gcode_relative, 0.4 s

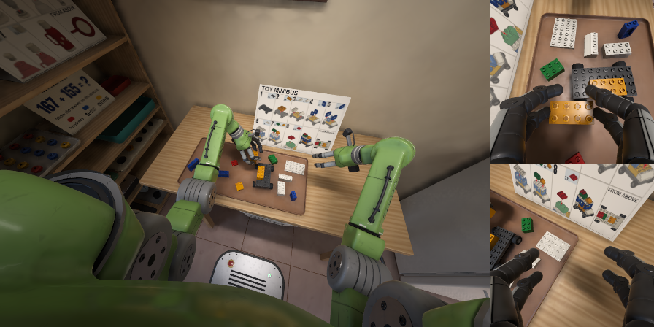R 573 -199 172, 49 30 -82, 52 -85 0, 87, tips 18 -52 147, 18 51 147, -18 52 146, -18 -52 147. L 570 90 92, 4 -57 -82, -100 -5 -1, 28, tips 18 24 144, 18 -20 144, -18 -37 146, -18 37 147. Base. Head 15 56. Camera 102 18 711, 54 15 -83, 26 -96 0

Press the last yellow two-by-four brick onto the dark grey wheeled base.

T1 G91 G1 X-0.2 Y0.2 Z0.2
T2 G91 G1 X-37.8 Y-54.8 Z12.8 A0.3 B0.3 C2.9 S46.5
T2 M100 (thumb) 0.0 15.7 5.5
T2 M100 (index) 0.0 -23.6 8.2
T2 M100 (middle) 0.0 -18.7 8.0
T2 M100 (ring) 0.0 18.7 8.0
